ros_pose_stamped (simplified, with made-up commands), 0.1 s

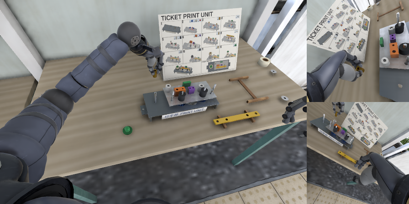R 440 -257 1041, 0 0 -100, 88 47 0, 26, tips 15 26 125, 23 67 126, 6 68 125, -10 40 66, -22 39 60. L 630 191 961, 0 0 -100, -91 42 0, 8, tips 15 -36 124, 25 -58 125, 6 -61 125, -10 -41 57, -22 -41 52. Base. Head 18 50. Camera 135 41 1379, 60 19 -77, 31 -95 1
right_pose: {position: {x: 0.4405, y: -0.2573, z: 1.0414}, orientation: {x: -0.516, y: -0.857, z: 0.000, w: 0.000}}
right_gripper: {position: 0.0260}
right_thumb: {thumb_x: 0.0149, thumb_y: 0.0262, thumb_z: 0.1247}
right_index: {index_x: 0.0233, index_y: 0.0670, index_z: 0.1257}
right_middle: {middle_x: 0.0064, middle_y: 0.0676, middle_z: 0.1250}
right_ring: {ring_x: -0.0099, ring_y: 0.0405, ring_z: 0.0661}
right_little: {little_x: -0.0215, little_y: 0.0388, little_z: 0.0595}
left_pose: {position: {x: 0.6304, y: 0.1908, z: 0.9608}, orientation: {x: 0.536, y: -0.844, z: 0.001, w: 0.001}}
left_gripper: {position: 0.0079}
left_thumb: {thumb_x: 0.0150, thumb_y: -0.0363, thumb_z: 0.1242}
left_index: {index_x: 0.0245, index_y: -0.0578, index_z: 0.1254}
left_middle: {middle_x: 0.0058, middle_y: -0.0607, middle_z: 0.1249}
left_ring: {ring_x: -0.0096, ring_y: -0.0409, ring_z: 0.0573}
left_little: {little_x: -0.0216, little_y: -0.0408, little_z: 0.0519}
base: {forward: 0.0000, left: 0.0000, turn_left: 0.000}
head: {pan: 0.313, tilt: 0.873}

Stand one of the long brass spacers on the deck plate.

right_pose: {position: {x: 0.4404, y: -0.2572, z: 1.0416}, orientation: {x: -0.516, y: -0.857, z: 0.000, w: 0.000}}
right_gripper: {position: 0.0258}
right_thumb: {thumb_x: 0.0155, thumb_y: 0.0260, thumb_z: 0.1247}
right_middle: {middle_x: 0.0065, middle_y: 0.0668, middle_z: 0.1252}
right_ring: {ring_x: -0.0099, ring_y: 0.0406, ring_z: 0.0661}
right_little: {little_x: -0.0213, little_y: 0.0387, little_z: 0.0596}
left_pose: {position: {x: 0.6299, y: 0.1365, z: 0.9738}, orientation: {x: 0.553, y: -0.833, z: 0.001, w: 0.001}}
left_gripper: {position: 0.0000}
left_thumb: {thumb_x: 0.0159, thumb_y: -0.0478, thumb_z: 0.1201}
left_index: {index_x: 0.0225, index_y: -0.0519, index_z: 0.1229}
left_middle: {middle_x: 0.0058, middle_y: -0.0542, middle_z: 0.1221}
left_ring: {ring_x: -0.0097, ring_y: -0.0413, ring_z: 0.0570}
left_little: {little_x: -0.0214, little_y: -0.0413, little_z: 0.0513}
